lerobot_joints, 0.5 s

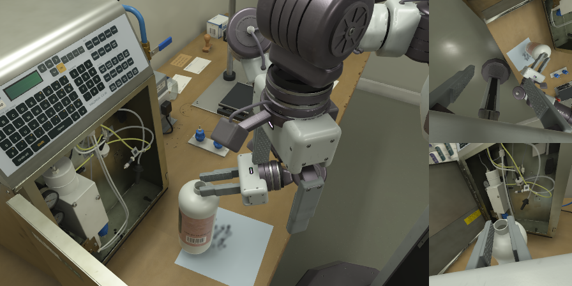R joints 90 23 -139 123 0 -111 -40, 566 -172 232, 95 -25 -17, -25 -97 -1, 27. L joints 137 4 -118 79 -78 50 159, 513 42 465, 0 0 -100, 0 -100 0, 104. Torso joints 805. Camera 673 290 817, -21 -69 -70, -96 28 1
{"right_j1.pos": 89.9, "right_j2.pos": 22.7, "right_j3.pos": -139.2, "right_j4.pos": 123.0, "right_j5.pos": -0.5, "right_j6.pos": -110.7, "right_j7.pos": -40.3, "right_grip.pos": 26, "left_j1.pos": 137.1, "left_j2.pos": 3.8, "left_j3.pos": -117.7, "left_j4.pos": 79.4, "left_j5.pos": -77.9, "left_j6.pos": 50.1, "left_j7.pos": 159.1, "left_grip.pos": 100, "t1.pos": 805.0}

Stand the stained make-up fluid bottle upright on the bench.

{"right_j1.pos": 90.3, "right_j2.pos": 20.9, "right_j3.pos": -145.6, "right_j4.pos": 129.1, "right_j5.pos": -28.1, "right_j6.pos": -114.3, "right_j7.pos": -11.2, "right_grip.pos": 0, "left_j1.pos": 137.0, "left_j2.pos": 3.9, "left_j3.pos": -117.6, "left_j4.pos": 79.5, "left_j5.pos": -77.9, "left_j6.pos": 49.9, "left_j7.pos": 159.2, "left_grip.pos": 100, "t1.pos": 806.2}
